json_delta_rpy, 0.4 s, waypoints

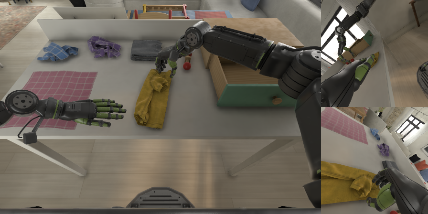R 601 -23 936, 1 0 -100, 61 79 0, 44, tips 15 18 124, 21 76 126, 4 77 126, -12 76 122, -28 79 109. L 364 223 889, 6 -24 -97, -25 94 -25, 28, tips 55 -104 74, 26 -141 100, 4 -153 102, -17 -145 97, -40 -123 85. Base. Head 0 54. Camera 96 2 1376, 59 0 -81, 0 -100 0

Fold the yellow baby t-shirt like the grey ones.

{"right": {"position": {"x": -94.1, "y": -66.1, "z": 26.7}, "rotation": {"roll": 0.5, "pitch": 0.5, "yaw": -7.5}, "grip": 0.46, "thumb": {"thumb_x": 0.1, "thumb_y": -0.8, "thumb_z": 0.0}, "index": {"index_x": 0.0, "index_y": 0.4, "index_z": 0.0}, "middle": {"middle_x": 0.0, "middle_y": 0.4, "middle_z": 0.0}, "ring": {"ring_x": 0.0, "ring_y": 1.6, "ring_z": 0.0}, "little": {"little_x": 0.1, "little_y": 0.6, "little_z": -0.1}}, "left": {"position": {"x": 0.0, "y": -0.3, "z": -0.2}, "thumb": {"thumb_x": 0.1, "thumb_y": 0.1, "thumb_z": 0.1}, "index": {"index_x": 0.3, "index_y": -3.1, "index_z": -4.4}, "middle": {"middle_x": -0.1, "middle_y": 0.0, "middle_z": 0.1}, "ring": {"ring_x": 0.0, "ring_y": 0.0, "ring_z": -0.1}, "little": {"little_x": -0.1, "little_y": 0.0, "little_z": 0.0}}, "base": {"forward": 0.0, "left": 0.1, "turn_left": 0.0}}
